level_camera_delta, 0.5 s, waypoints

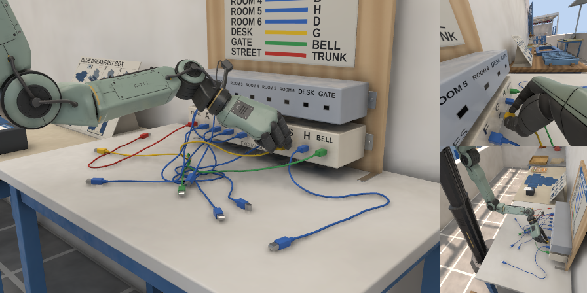R 135 288 1033, 51 74 43, 66 -3 -75, 2, tips 22 41 149, 22 70 151, 9 54 76, -14 51 67. Base. Camera 366, 0 27 96, 100 2 0

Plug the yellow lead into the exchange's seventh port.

R505499506500500500498t500510497i501490496m500500500r500500501 B500500500
